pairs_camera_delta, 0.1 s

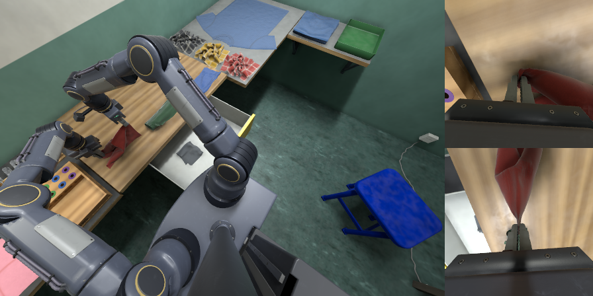R -447 -114 693, 2 37 93, -79 -57 24, 2. L -601 35 748, 0 41 91, 81 -53 24, 6. Base. Head -55 66. Camera 1533, 0 -41 -91

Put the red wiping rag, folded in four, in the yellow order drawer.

R: position x=+0 y=+0 z=+0 grip=-2 | L: position x=+0 y=+0 z=+0 grip=-3 | head pan=+0.2 tilt=+0.0
